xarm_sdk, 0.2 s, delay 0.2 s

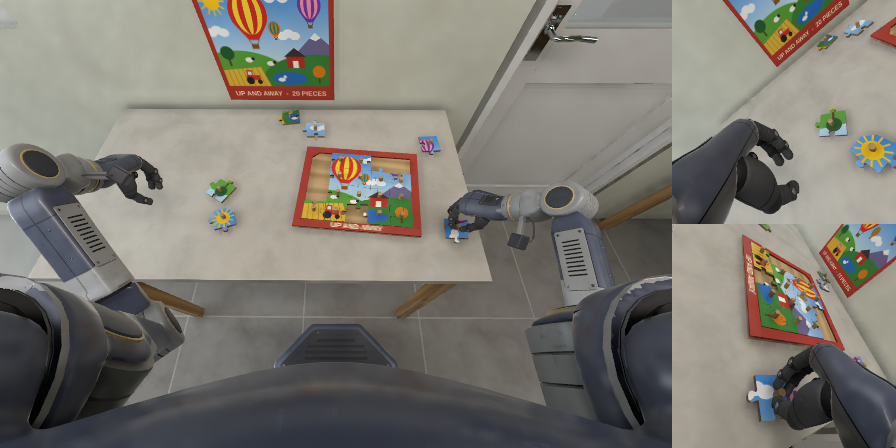R 414 -323 26, 0 0 -100, 64 77 0, 6, tips 15 37 123, 24 58 125, 6 58 125, -10 41 61, -21 40 56. L 444 426 136, 0 0 -100, -100 0 0, 26, tips 15 -26 124, 24 -68 125, 6 -67 125, -10 -40 66, -21 -40 59. Base. Head 0 62. Camera 97 0 636, 47 0 -88, 0 -100 0
right.set_servo_cartesian([414.5, -322.9, 26.4, -179.9, 0.1, 140.4])
right.set_gripper_position(55)
right.move_thumb(15.4, 37.0, 123.4)
right.move_index(23.6, 58.4, 124.9)
right.move_middle(5.9, 57.9, 124.9)
right.move_ring(-9.5, 40.6, 61.4)
right.move_little(-21.3, 39.9, 55.6)
left.set_servo_cartesian([444.0, 425.6, 136.3, 179.9, -0.1, -90.2])
left.set_gripper_position(233)
left.move_thumb(14.6, -26.3, 124.0)
left.move_index(23.8, -67.8, 125.5)
left.move_middle(6.2, -67.5, 125.1)
left.move_ring(-10.1, -39.9, 66.1)
left.move_little(-21.1, -39.6, 59.5)
base.move(0.0, 0.0, 0.0)
head.move(0.0, 62.0)

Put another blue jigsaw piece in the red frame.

right.set_servo_cartesian([436.0, -304.3, 65.9, -179.9, 0.1, 131.8])
right.set_gripper_position(29)
right.move_thumb(15.3, 37.9, 123.3)
right.move_index(23.6, 56.4, 124.8)
right.move_middle(5.9, 56.6, 124.7)
right.move_ring(-9.6, 41.0, 61.1)
right.move_little(-20.9, 40.0, 55.6)
left.set_gripper_position(234)
left.move_thumb(14.6, -26.1, 124.1)
left.move_index(23.8, -68.1, 125.5)
left.move_middle(6.1, -67.1, 125.1)
left.move_ring(-10.2, -39.8, 66.0)
left.move_little(-20.8, -39.6, 59.6)
base.move(-0.1, 0.0, 0.0)
